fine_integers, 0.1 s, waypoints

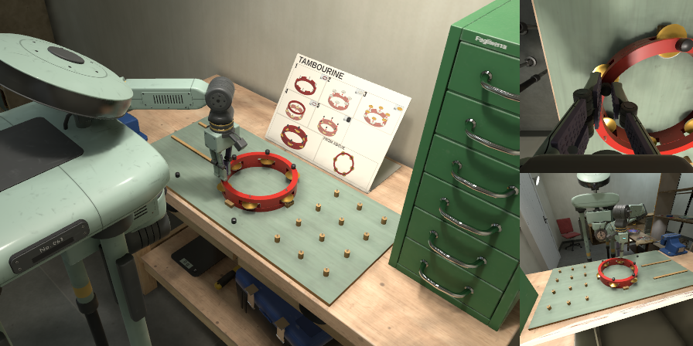R 547 69 91, 1 0 -100, 100 1 1, 12. Base. Camera -160 -754 929, 57 55 -62, 70 -71 1
54730,6883,9062,22092,22284,59,1208,0,0,0

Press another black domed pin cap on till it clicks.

54652,6818,8973,22144,22221,122,15,-70,6,2
